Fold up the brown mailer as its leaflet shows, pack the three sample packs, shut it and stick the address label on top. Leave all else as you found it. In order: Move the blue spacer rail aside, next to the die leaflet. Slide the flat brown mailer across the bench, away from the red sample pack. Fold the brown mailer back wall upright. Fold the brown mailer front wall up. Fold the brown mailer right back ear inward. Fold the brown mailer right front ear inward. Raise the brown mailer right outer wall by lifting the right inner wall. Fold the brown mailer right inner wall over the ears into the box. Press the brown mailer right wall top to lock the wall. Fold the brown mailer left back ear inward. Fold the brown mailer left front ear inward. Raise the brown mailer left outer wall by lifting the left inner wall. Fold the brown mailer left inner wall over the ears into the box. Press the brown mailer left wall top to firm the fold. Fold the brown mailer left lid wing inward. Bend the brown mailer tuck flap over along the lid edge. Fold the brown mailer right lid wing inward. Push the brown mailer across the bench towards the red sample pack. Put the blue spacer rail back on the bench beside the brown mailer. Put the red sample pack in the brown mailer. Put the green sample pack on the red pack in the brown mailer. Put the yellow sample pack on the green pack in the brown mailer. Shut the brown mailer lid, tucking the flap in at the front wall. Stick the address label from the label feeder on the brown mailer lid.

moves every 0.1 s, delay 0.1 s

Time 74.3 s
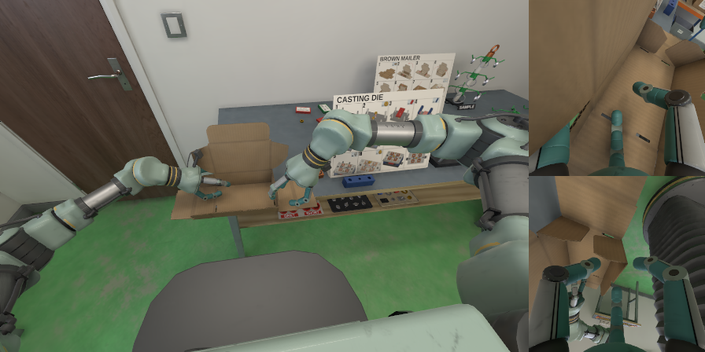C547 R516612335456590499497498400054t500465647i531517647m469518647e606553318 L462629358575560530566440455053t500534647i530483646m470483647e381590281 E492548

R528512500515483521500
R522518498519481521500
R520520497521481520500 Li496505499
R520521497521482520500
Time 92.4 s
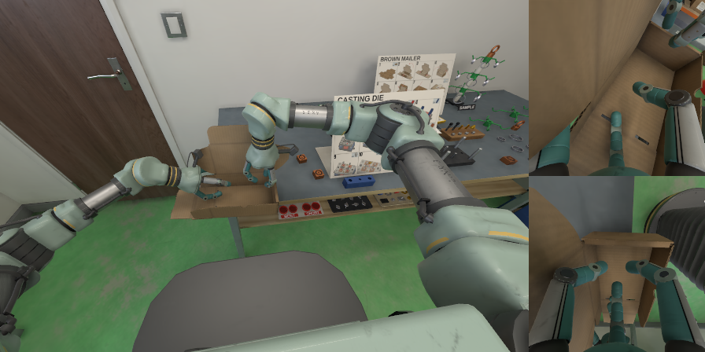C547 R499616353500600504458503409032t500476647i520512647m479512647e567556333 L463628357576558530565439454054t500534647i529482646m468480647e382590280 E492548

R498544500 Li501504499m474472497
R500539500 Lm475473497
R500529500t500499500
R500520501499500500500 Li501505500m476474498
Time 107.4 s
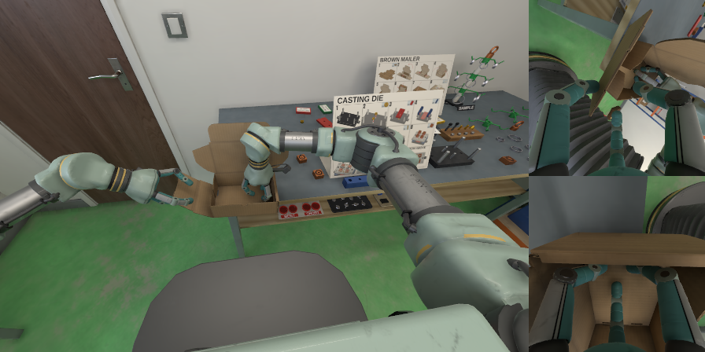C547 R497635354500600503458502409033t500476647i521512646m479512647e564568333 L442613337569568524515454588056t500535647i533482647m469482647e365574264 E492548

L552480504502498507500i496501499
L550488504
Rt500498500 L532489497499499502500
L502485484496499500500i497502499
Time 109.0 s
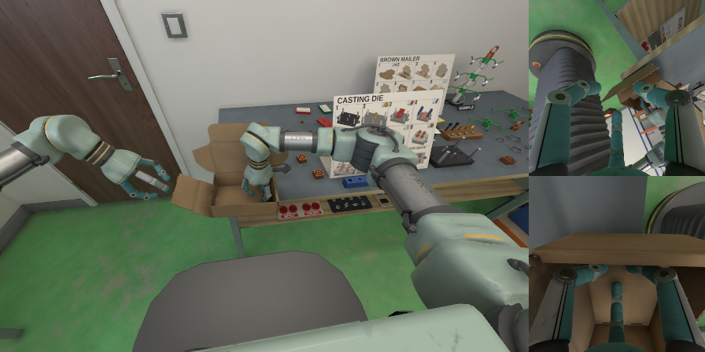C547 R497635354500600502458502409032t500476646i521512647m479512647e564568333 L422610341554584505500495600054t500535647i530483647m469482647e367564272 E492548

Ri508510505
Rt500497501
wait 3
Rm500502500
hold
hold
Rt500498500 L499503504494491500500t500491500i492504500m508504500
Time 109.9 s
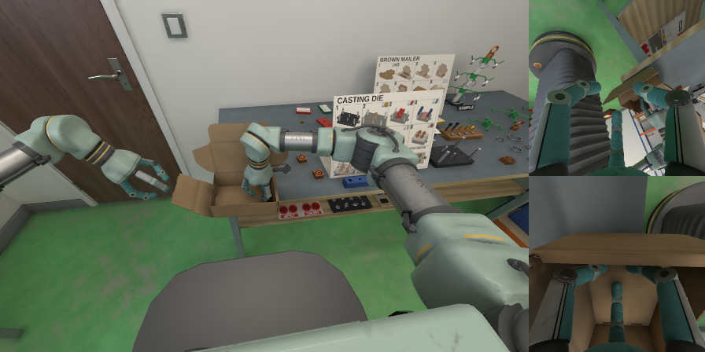C547 R497635354500600503458502409033t500476647i521512646m479512647e564568333 L422611341553584505500495600054t500535647i530483647m469482647e367564273 E492548

Ri508510505 L496506507488482499500t500496499i495502499m505503499
L495509510483474499500t500487496i484509494m516510494
Rt500498500 L494511510483473499500t500495500i496503500m505503500
L496520507486478499500t500498501
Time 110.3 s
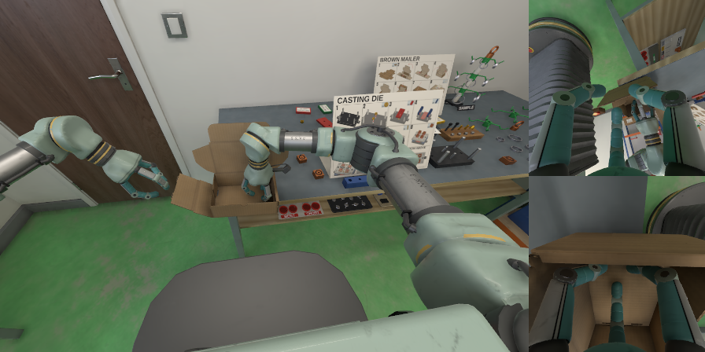C547 R497635354500600503458503409032t500476647i521512646m479512647e564568333 L420613343553584504480508598032t500525645i520488644m480489644e368565274 E492548

L500528503490484499500t500500502i502499503
L511527500490485499500t500491497i488507495m512507495
L523518498489483499500t500499500i499500500m501500500
L534499500491486500500i502499501m498499501
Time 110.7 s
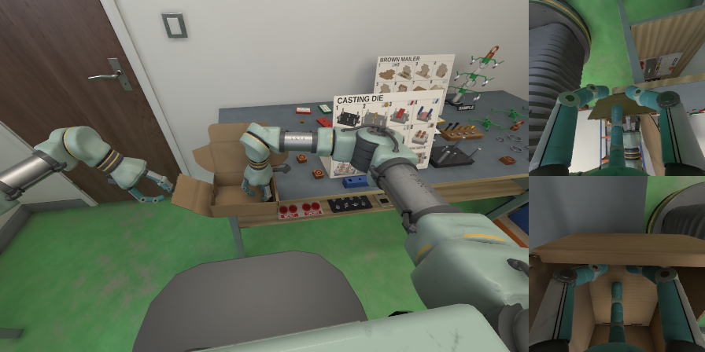C547 R497635354500600503458503409032t500476647i521512646m479512646e564568333 L421621344554584504460521589021t500520645i516491644m484491644e369568275 E492548

L541483502495492500500
L551480503m489495504
Rm500502501 L554482505m490496503
L553488505500500502500m492497502
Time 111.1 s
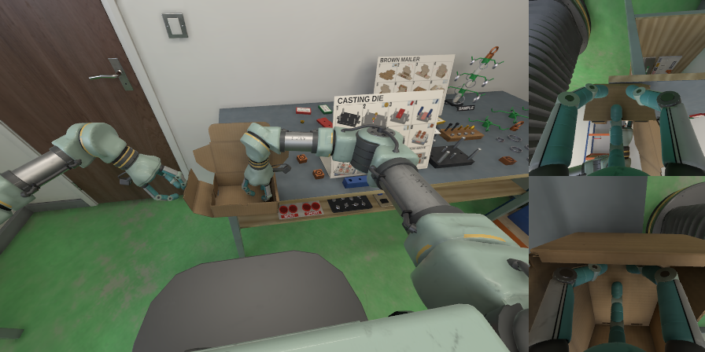C547 R497635354500600503458503409032t500476647i521512646m479512646e564568333 L434617345554584504452527583030t500524646i520488647m481488646e371569279 E492548

L551495504500500503500
L546501503500500506500m497499501
Rm500501501 L540506503500500509500m499500501
L529511503499500510500m500500501
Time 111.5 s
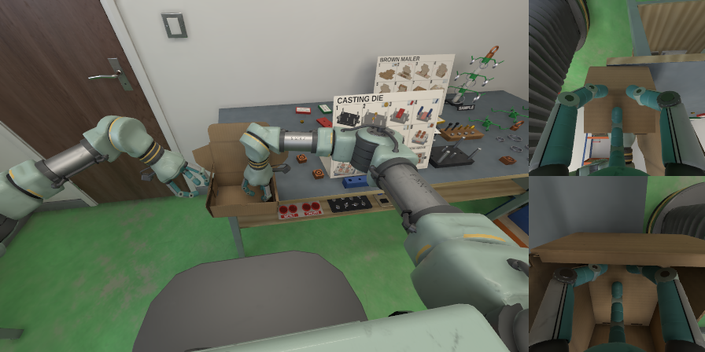C547 R496635354500600503458503409032t500476647i521512646m479512647e563568333 L450615346550586504450525583034t500524646i520488647m476487647e378570287 E492548

Ri508511506 L518515502499500510500m501500500
L510517501499500511500m500500501
L505516500499500513500
L502513500499500515500m501501500
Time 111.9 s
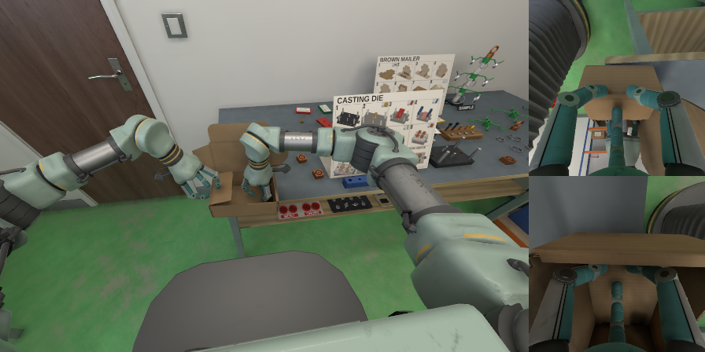C547 R496635354500600503458502409032t500476647i521512646m479512647e563568333 L456620346539592503448519583033t500524646i520488647m477487648e384569294 E492548

Ri508511505 L501511501499500515500m502501499
L501508501499500511500
Lm503501499
Rt500498500m500501500 L499504500
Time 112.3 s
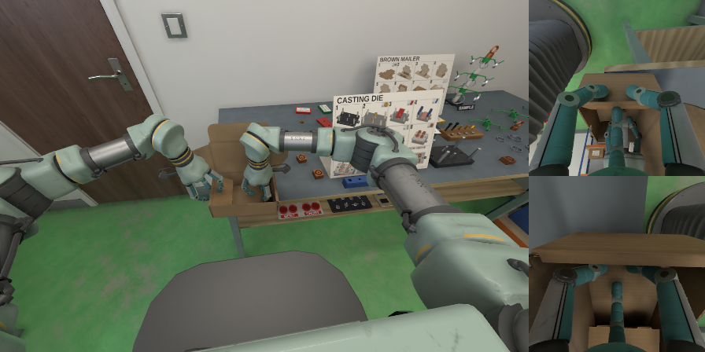C547 R496635354500600503458502409032t500476647i521512647m479512647e563568333 L456623346526597503445512583033t500524646i520488647m477487647e388566299 E492548

Lm503502500
hold
Lm504502500
hold
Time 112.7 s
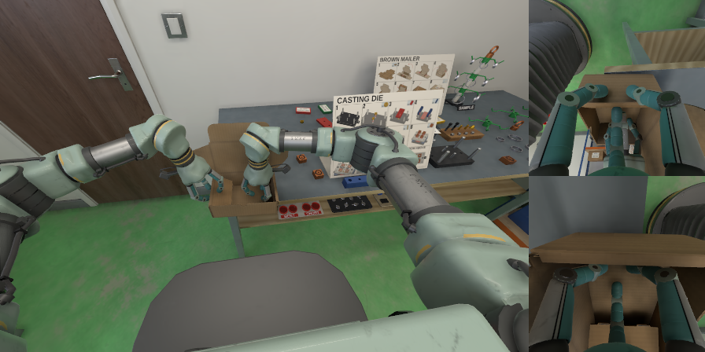C547 R496635354500600503458503409032t500476646i521512646m479512647e563568333 L456623346525597503445512583033t500524646i520488647m478487647e389566299 E492548

L499503500499500501500m504502499
L500508500499500506500
L501513500498500513500m504503499
L502518500498500517500
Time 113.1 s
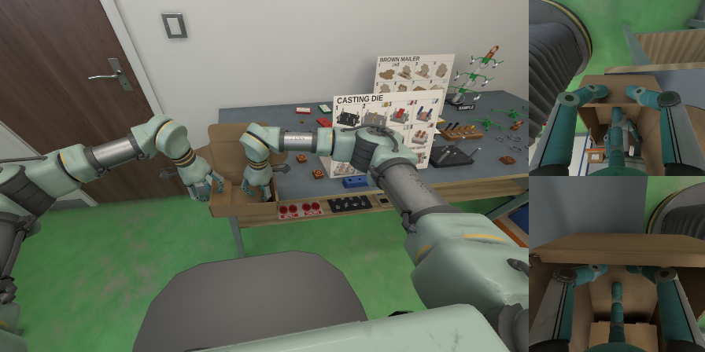C547 R496635354500600503458503409032t500476646i521512646m479512646e563568333 L457624346522597502445511583032t500524646i520488647m479488647e389566300 E492548

L502521500498500517500
Rm500500501 L500523500499500515500
Rt500497501 L499522500499500512500m504502499
L499516500499500508500
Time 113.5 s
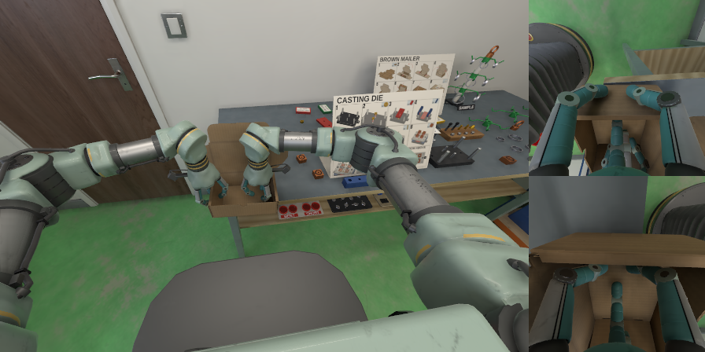C547 R496635354500600503458503409032t500476646i521512646m479512647e563568333 L457630346504600501444502583032t500524646i521488647m479488647e397564305 E492548

Ri509512506
Lm505502499
Ri509512505
hold
hold
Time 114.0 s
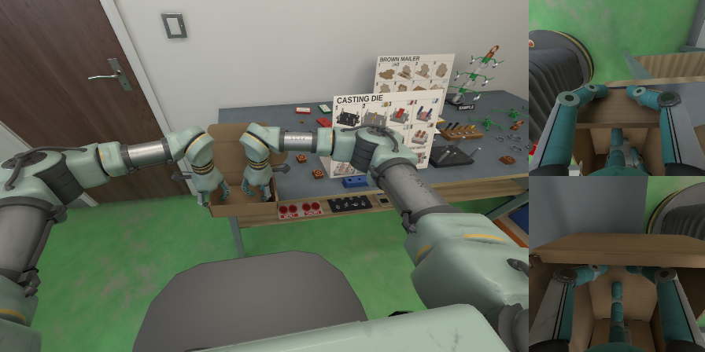C547 R496635354500600503458503409032t500476647i521512646m479512647e563568333 L457633346500600501444499583033t500524646i521489647m478487647e400564307 E492548

Rt500498500 Lt500496500i495502500m502501499
L497502500m501500500
L496501500t500495500i495502500
Rm500499500 L497500500t500495500i501499500m501500500
L497497500t500495500
L498495500t500495500
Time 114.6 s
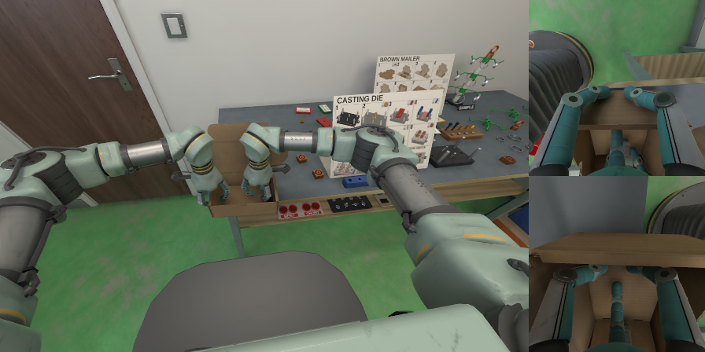C547 R496635354500600503458503409032t500476647i521512646m479512647e563568333 L457633346499600501444499583029t500519647i517490647m476486647e400564307 E492548

L498494500t500495500
L499492500t500495500m503502499
L499492500i498501500
L500491500t500492495i488507494m514508494
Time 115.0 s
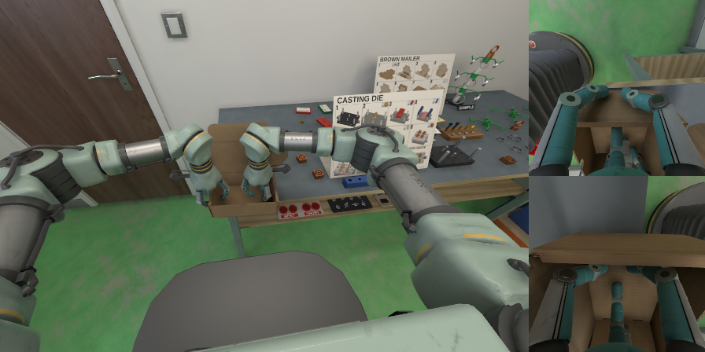C547 R496635354500600503458503409032t500476647i521512646m479512647e563568333 L456631346499600500444499583028t500514647i520489647m474485648e399563307 E492548

L500492500t500485491i479512489m523513489
Rm499499500 L500493501t500491494i488507493m516509493
Ri509512506 L500497501t500492495i493503496m515509493
L501501501t500491495i493502496m517510491
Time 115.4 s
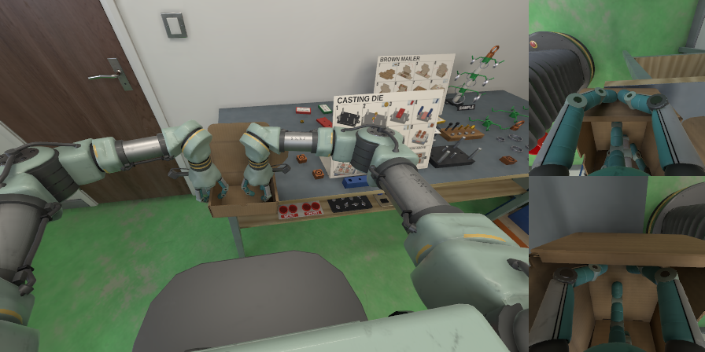C547 R496635354500600503458503409032t500476647i521512646m479512647e563568333 L456629346499600500444500583013t500510645i508497641m478487646e399561307 E492548

Rt500498500 L501505500t500489493i490503494m520512489
L501508500t500487492i488505492m523513487
L501508500t500485491i486506491m525515486
Lt500484490i485507490m526516484
